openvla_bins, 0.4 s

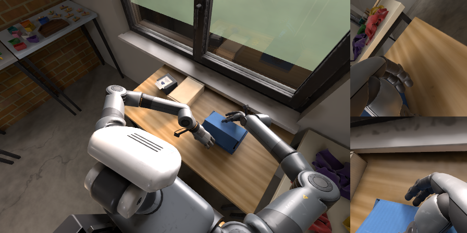R 306 13 948, -76 20 62, 54 -34 77, 64, tips 18 7 124, 27 87 124, 6 88 125, -17 91 121. L 160 148 910, 22 37 90, -76 -52 39, 50, tips 17 -13 124, 27 -80 124, 6 -80 125, -16 -80 121. Base. Camera 1672, -7 -51 -85

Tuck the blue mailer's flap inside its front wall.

129 126 128 120 121 134 172 127 128 128 128 128 128 128 128 128 128 125 128 141 107 126 122 123 132 134 128 128 128 128 128 128 128 128 128 128 128 128 128 128 128
